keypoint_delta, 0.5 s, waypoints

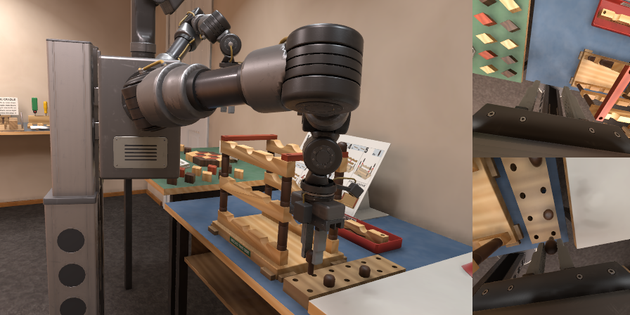R 170 332 733, 0 100 1, 49 0 -87, 23. L -26 87 1319, 0 100 0, 49 0 -87, 44. Base. Camera 439, 1 19 98, 100 -5 0

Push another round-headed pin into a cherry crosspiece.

R478325560510500479487500518 L500500500 B500500500
